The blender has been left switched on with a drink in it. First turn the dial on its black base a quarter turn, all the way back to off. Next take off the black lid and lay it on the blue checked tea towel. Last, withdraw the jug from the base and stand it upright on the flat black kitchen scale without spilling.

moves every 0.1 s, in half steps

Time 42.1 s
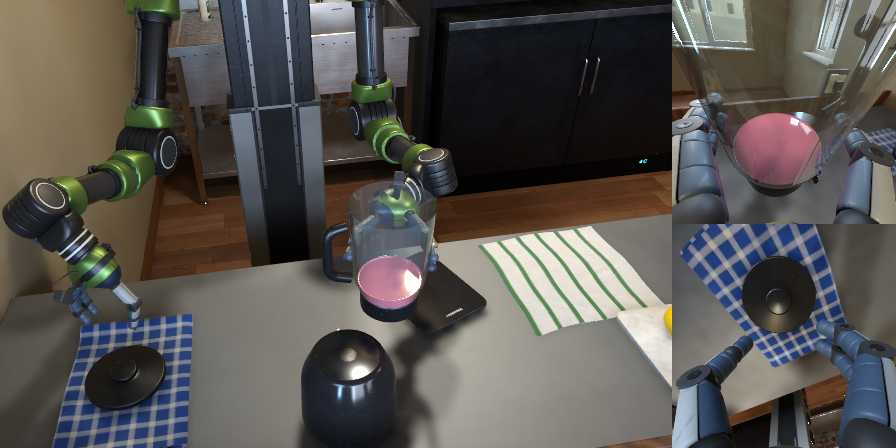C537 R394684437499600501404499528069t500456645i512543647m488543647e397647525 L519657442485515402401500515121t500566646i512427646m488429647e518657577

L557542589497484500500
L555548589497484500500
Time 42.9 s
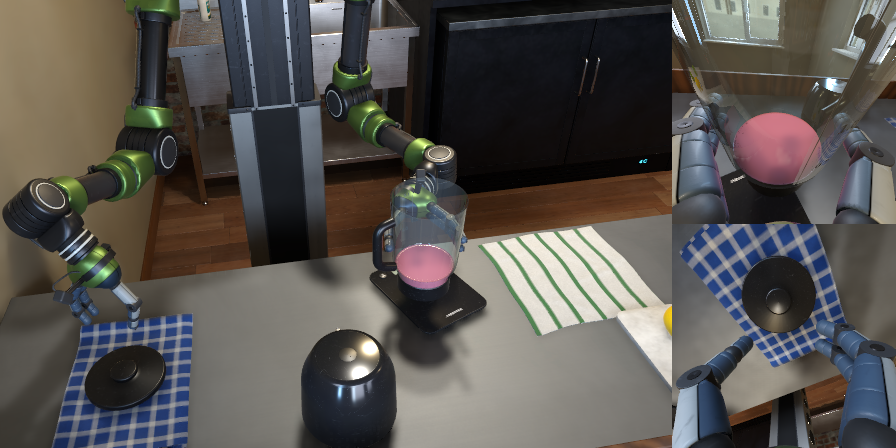C537 R394684437499600501404499528069t500456645i512543647m488543647e397647524 L537674471503515401400500497121t500566646i512427646m488429647e504655600

L535542566497486500500
L528540556500488500500
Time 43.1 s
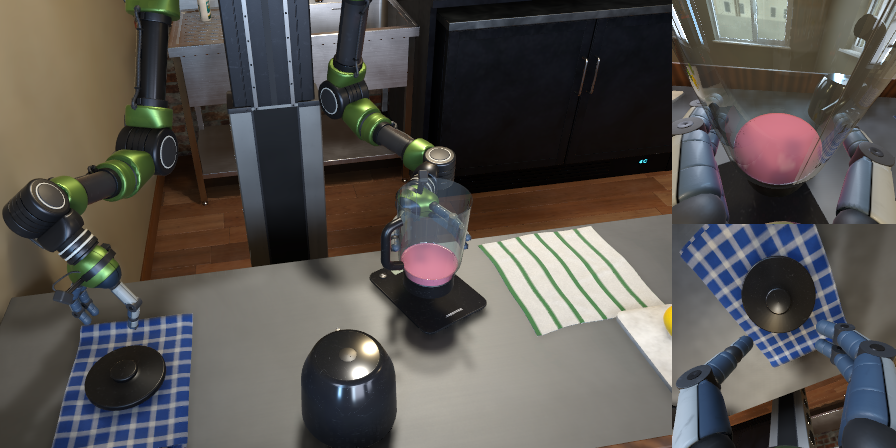C537 R394684438499600501404499528069t500456645i512543647m488543647e397647524 L541679478509514401400500491121t500566646i512427646m488429647e501654602

L523538547500490500500
L516540534500492500500
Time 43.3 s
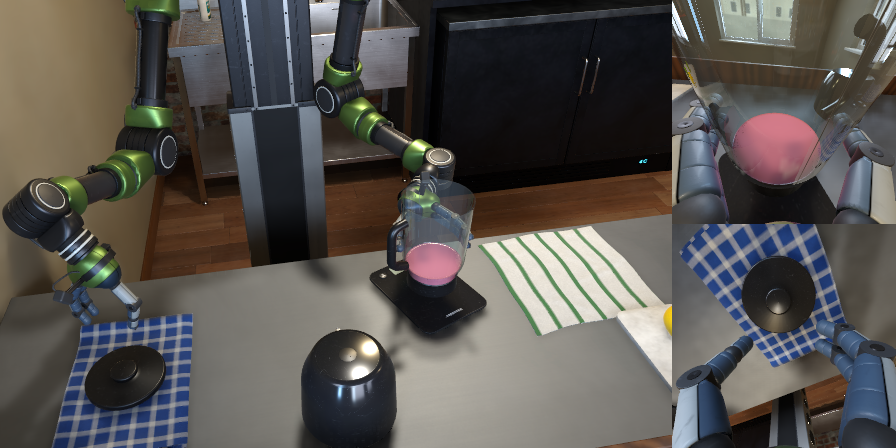C537 R394684437499600501404499528069t500456645i512543647m488543647e397647524 L543683483512515402401500488121t500566646i512427646m488429647e498653602

L511538523
L505534514
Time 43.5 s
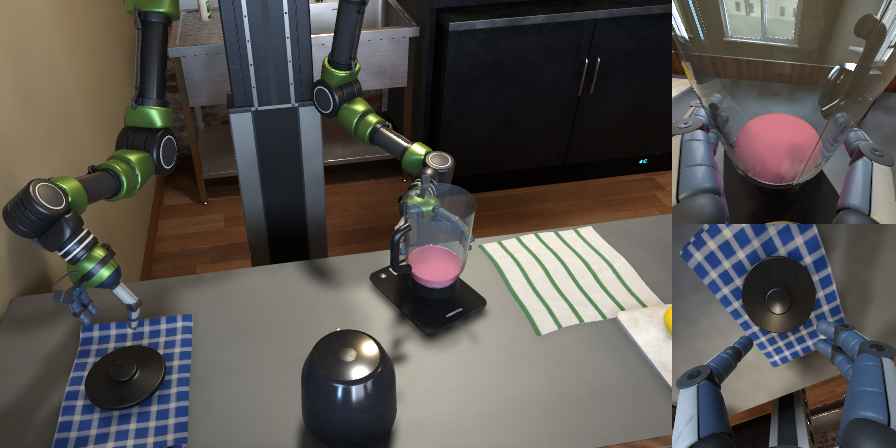C537 R394684437499600501404499528069t500456645i512543647m488543647e397647524 L544687485514515402401500486121t500566646i512427646m488429647e497653602

L501526507499498501500
L501516504
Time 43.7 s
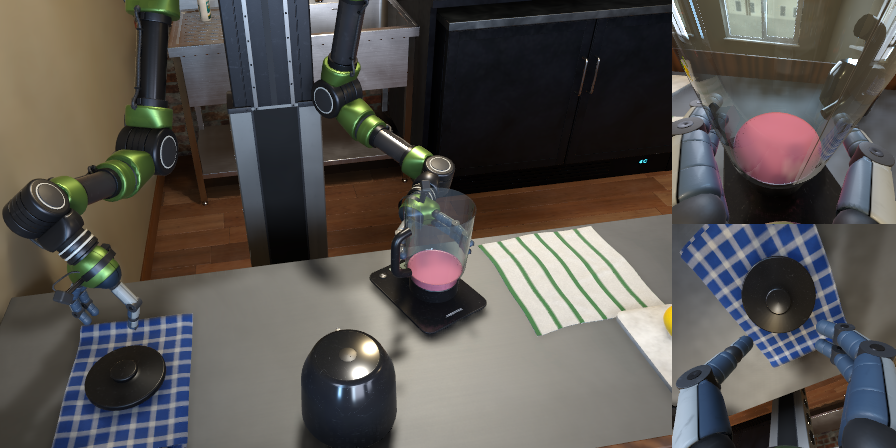C537 R394684437499600501404499528069t500456645i512543647m488543647e397647524 L545689486514515402401500486121t500566646i512427646m488429647e498654602

hold
hold
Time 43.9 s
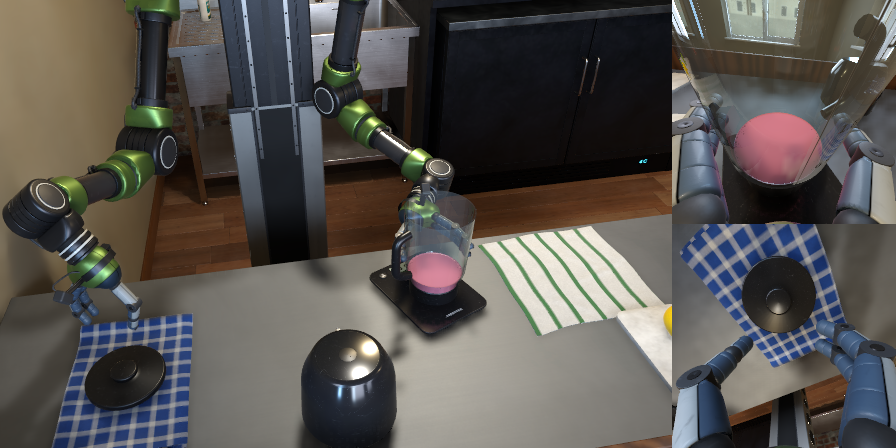C537 R394684437499600501404499528069t500456645i512543647m488543647e397647524 L545691486514514402401500485121t500566646i512427646m488429647e498654602

hold
hold
